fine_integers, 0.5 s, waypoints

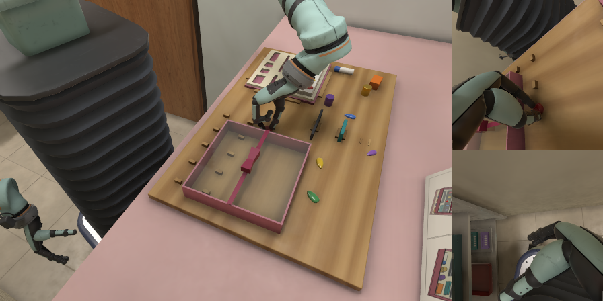R 136 -236 552, 67 57 -47, -5 -60 -80, 81, tips 13 -10 103, 18 89 104, 3 90 105. L 409 216 829, 15 -10 -98, 69 73 3, 1, tips 13 -30 105, 14 -49 106, 5 -37 62. Base. Camera 661 -176 1255, -47 48 -74, 74 68 -2
13551,-23580,55152,-21105,4600,-7847,8060,1266,-1046,10326,1779,8907,10424,341,8968,10526,40879,21628,82937,10982,27564,-595,62,1290,-2978,10472,1360,-4932,10572,542,-3667,6229,0,0,0

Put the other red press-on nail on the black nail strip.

13590,-23615,55127,-21111,4598,-7849,8060,1258,-1031,10331,1785,8896,10429,337,8961,10529,40706,21970,82603,10622,27701,-554,64,1296,-2993,10473,1360,-4870,10530,540,-3684,6194,23,-31,-4
